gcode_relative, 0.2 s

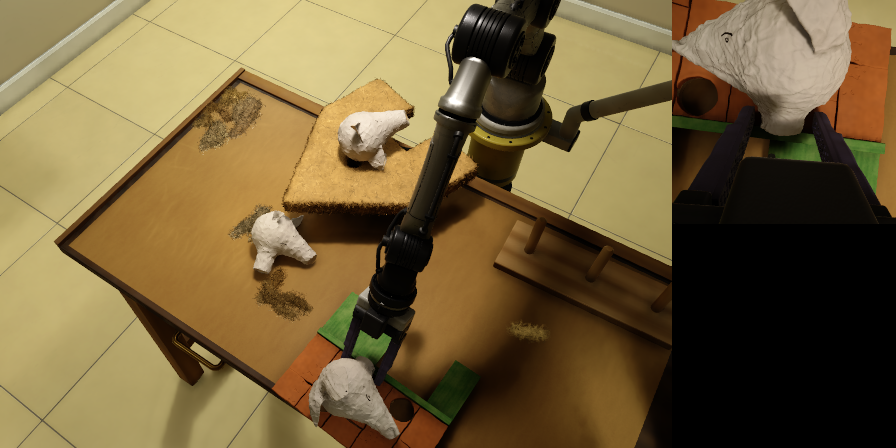R 568 29 49, 46 -2 -89, -2 -100 1, 53. Camera 872 216 983, -45 -33 -83, -56 83 -3

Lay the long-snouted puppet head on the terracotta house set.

G91 G1 X-8.6 Y0.4 Z18.4
